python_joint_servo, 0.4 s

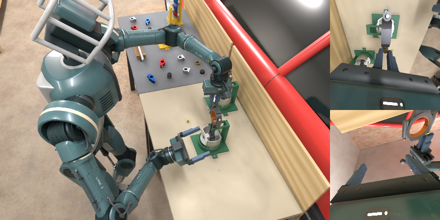R joints 33 37 -82 104 -85 -62 122, 487 -70 236, 88 30 37, -33 94 2, 110. L joints 84 25 -79 78 -96 96 -28, 534 119 259, -1 -1 -100, -99 -17 1, 12. Torso joints 468. Base. Camera 392 -715 1170, -5 65 -76, 100 9 0
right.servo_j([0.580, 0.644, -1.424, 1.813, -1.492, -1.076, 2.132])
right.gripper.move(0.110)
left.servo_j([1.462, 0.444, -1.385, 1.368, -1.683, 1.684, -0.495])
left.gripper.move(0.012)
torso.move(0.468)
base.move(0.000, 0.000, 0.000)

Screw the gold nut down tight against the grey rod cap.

left.servo_j([1.481, 0.434, -1.414, 1.349, -1.668, 1.664, -1.428])
left.gripper.move(0.008)
